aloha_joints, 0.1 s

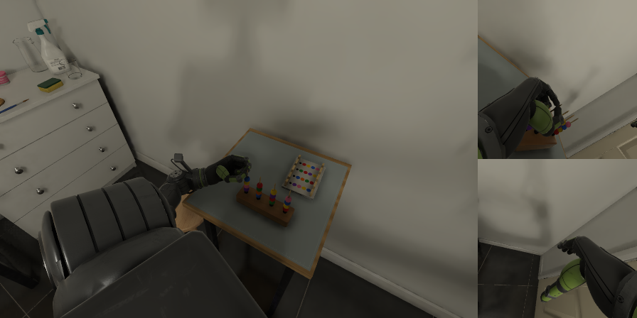R joints 92 60 -58 114 -105 97 -132, 465 -266 395, 0 0 -100, 100 0 0, 96, tips 15 -12 123, 21 106 124, 4 106 125, -13 107 122, -28 104 102. L joints -16 23 34 80 133 -69 -13, 370 386 128, 35 -92 15, -93 -37 -8, 0, tips 17 -37 107, 19 -53 108, 6 -43 75, -10 -40 66, -22 -39 59. Torso joints 445. Base. Head 51 46. Camera 72 63 636, 44 55 -72, 78 -62 0
[-0.278, 0.402, 0.588, 1.404, 2.313, -1.206, -0.224, 0.00, 0.017, -0.037, 0.107, 0.019, -0.053, 0.108, 0.006, -0.043, 0.075, -0.010, -0.040, 0.066, -0.022, -0.039, 0.059, 1.604, 1.049, -1.014, 1.992, -1.832, 1.697, -2.298, 1.00, 0.015, -0.012, 0.123, 0.021, 0.106, 0.124, 0.004, 0.106, 0.125, -0.013, 0.107, 0.122, -0.028, 0.104, 0.102, 0.445, 0.000, 0.000, 0.000, 0.897, 0.797]

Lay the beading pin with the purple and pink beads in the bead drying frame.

[-0.278, 0.402, 0.587, 1.404, 2.313, -1.206, -0.224, 0.00, 0.017, -0.041, 0.107, 0.020, -0.051, 0.108, 0.006, -0.043, 0.075, -0.010, -0.040, 0.066, -0.021, -0.039, 0.059, 1.604, 1.049, -1.014, 1.992, -1.832, 1.697, -2.298, 1.00, 0.015, -0.012, 0.123, 0.021, 0.106, 0.124, 0.004, 0.106, 0.125, -0.013, 0.107, 0.122, -0.028, 0.104, 0.102, 0.445, 0.000, 0.000, 0.000, 0.896, 0.797]
